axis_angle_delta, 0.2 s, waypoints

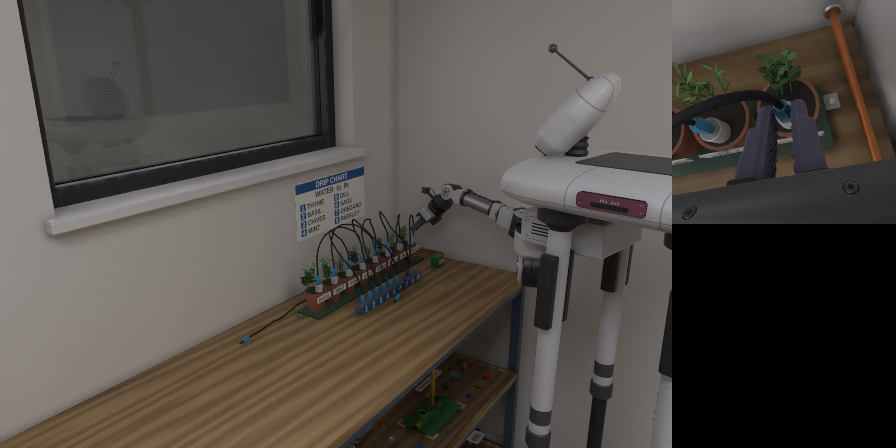R 970 -317 1008, 68 14 -72, 21 -98 0, 13. Base. Camera -487 1255 1660, 75 -60 -28, -63 -77 -3

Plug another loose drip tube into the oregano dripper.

position: 1.0 0.3 0.1; rotation: -0.91 -0.41 0.05 0.3; gripper: 0.0
base: 0.0 0.0 0.0
